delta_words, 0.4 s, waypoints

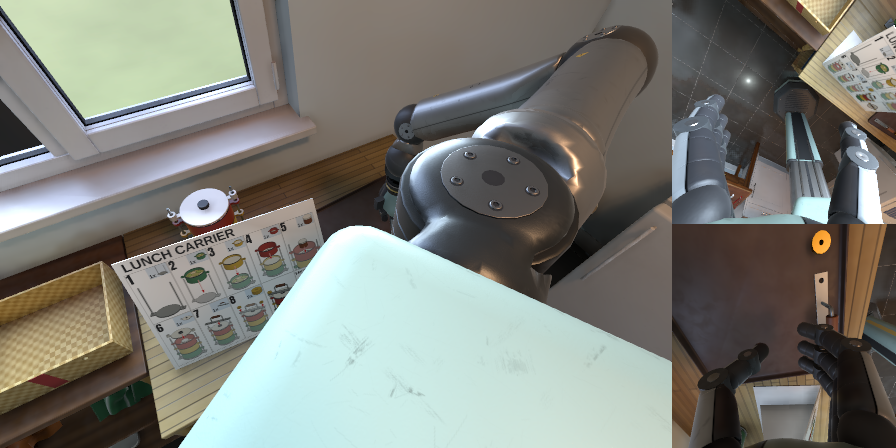R 146 699 503, 2 100 0, 45 -1 -89, 33, tips 0 -27 144, 23 24 146, 0 24 146, -23 24 146. L -435 281 -28, 0 100 0, 50 0 87, 126, tips 0 76 145, 23 -74 147, 0 -74 147, -23 -74 147. Base. Head -60 54. Camera 1598, 0 81 58, 100 0 0

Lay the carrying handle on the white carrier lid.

R right 62 down 24 near 50 ccw 6 open 3t500499501i500502500m500502500r500502500 L right 0 tipaway 0 B500500500
